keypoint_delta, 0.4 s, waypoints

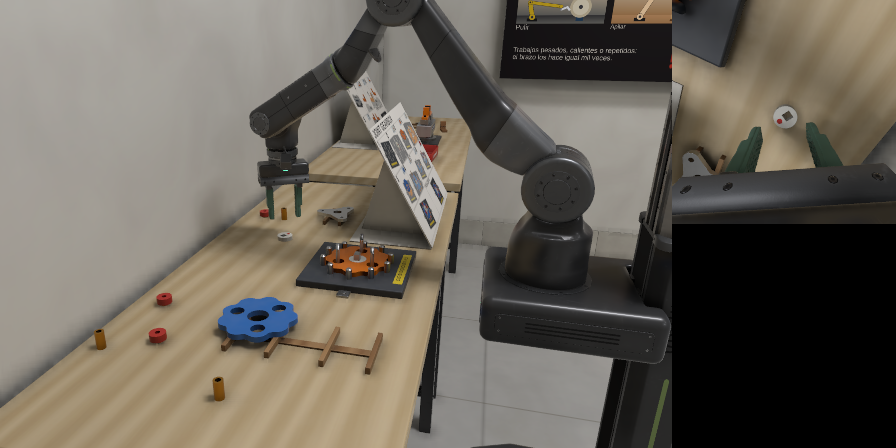R -121 427 1209, 0 100 0, -96 0 -26, 51. Base. Camera 494, 0 35 94, 100 0 0

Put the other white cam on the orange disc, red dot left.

R498554499500499500500499501 B500500500
